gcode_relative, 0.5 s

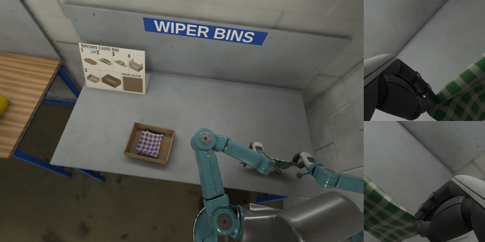R 423 -163 989, 3 0 -100, 100 -1 3, 0, tips 15 42 122, 20 56 125, 5 57 124. L 426 68 989, 3 0 -100, -100 1 -3, 0, tips 15 -46 122, 22 -52 124, 3 -54 125. Base. Camera 46 424 1978, 44 5 -90, 19 -98 5

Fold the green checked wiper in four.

T1 G91 G1 X-14.4 Y-0.1 Z-15.5 A-0.2 B1.7 C0.0 S0.1
T2 G91 G1 X-14.0 Y0.0 Z-15.0 A0.1 B1.7 C0.0 S0.0
